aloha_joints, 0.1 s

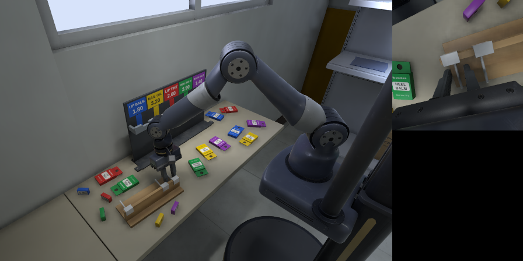R joints -38 61 70 9 58 -142, 442 340 39, -19 2 -98, 8 100 0, 28. Torso joints 541. Base. Camera -53 747 737, 54 -60 -59, -73 -68 2
[-0.669, 1.062, 1.214, 0.156, 1.013, -2.485, 0.25, 0.541, 0.000, 0.000, 0.000]

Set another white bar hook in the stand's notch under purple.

[-0.670, 1.061, 1.214, 0.155, 1.014, -2.484, 0.00, 0.541, 0.000, 0.000, 0.000]
